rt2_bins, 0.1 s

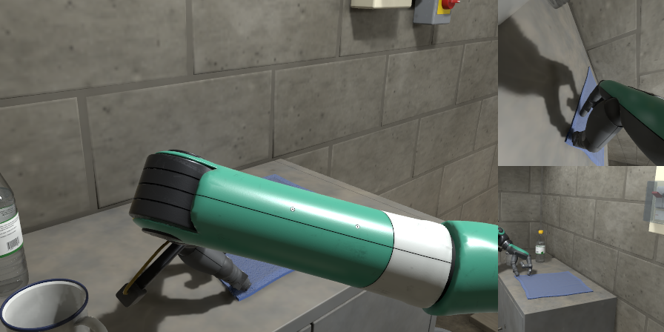R 616 271 22, -8 -61 -79, 99 -16 3, 23, tips 22 28 153, 22 88 155, 8 54 93. Camera 158 631 400, 71 -61 -35, -65 -76 1

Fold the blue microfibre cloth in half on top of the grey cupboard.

0 128 128 127 128 128 128 206 128 128 128 128 128 128 128 128 128
